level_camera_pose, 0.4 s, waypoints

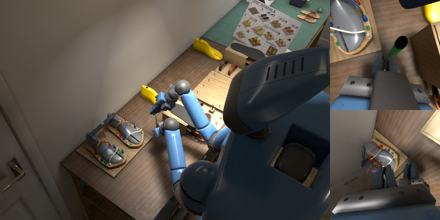R -56 1261 1120, -64 76 1, 76 64 7, 11. L -32 1401 1074, -29 86 41, 87 6 49, 18. Base. Camera 2285, 0 75 67, 100 0 0
R486815530436576501576564507011 L492850518471586541587506549018 B500500500

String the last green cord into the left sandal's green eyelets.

R486816530436577501577564505000 L491850518472587541588506548000
